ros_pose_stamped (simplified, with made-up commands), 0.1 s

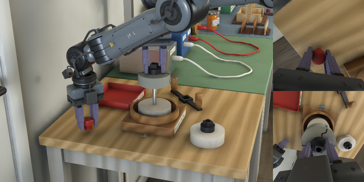R 319 -41 178, 0 1 -100, -92 -38 0, 37. L 486 81 33, 0 0 -100, -65 -76 0, 33. Base. Camera -62 1144 647, 32 -86 -40, -94 -34 -3
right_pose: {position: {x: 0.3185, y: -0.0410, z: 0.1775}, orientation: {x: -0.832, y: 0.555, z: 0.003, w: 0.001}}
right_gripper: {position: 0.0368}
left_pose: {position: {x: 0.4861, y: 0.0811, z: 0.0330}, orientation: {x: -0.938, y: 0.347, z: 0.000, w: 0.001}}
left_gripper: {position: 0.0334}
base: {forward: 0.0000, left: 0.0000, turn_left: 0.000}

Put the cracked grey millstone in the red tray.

right_pose: {position: {x: 0.3302, y: -0.0491, z: 0.1995}, orientation: {x: -0.832, y: 0.556, z: 0.002, w: 0.002}}
right_gripper: {position: 0.0266}
left_pose: {position: {x: 0.4864, y: 0.0812, z: 0.0331}, orientation: {x: -0.938, y: 0.347, z: 0.000, w: 0.001}}
left_gripper: {position: 0.0001}
